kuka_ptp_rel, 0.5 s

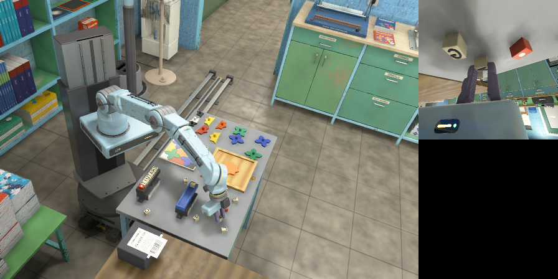R joints -6 67 -9 38 -6 63 -22, 840 47 24, 36 3 -93, -8 100 0, 20. Torso joints 418. Base. Camera 1369 -629 1140, -53 54 -65, 64 76 11

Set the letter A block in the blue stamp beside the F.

PTP_REL {A1 -2.13, A2 -7.30, A3 -3.97, A4 6.53, A5 -0.57, A6 2.76, A7 9.05}
GRIP(12.0)
